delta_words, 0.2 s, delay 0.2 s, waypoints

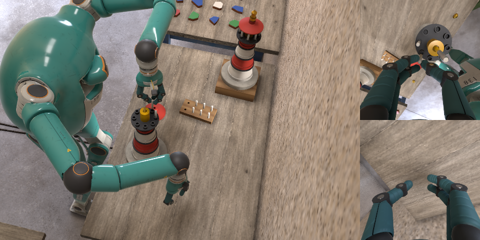R 45 1372 640, 0 100 0, 57 0 82, 30, tips 0 -24 145, 12 23 146, -12 23 147. L -46 1176 919, 6 100 -2, -98 6 -20, 0, tips 0 9 146, 12 -9 147, -12 -7 146. Base. Camera 1504, 4 82 58, 100 -4 0

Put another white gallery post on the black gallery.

R right 1 up 1 near 1 tipaway 0 close 1t500500500i500500500m500500500 L down 3 near 3 tipaway 0 close 1t500498499i500503499m500500500 B500500500
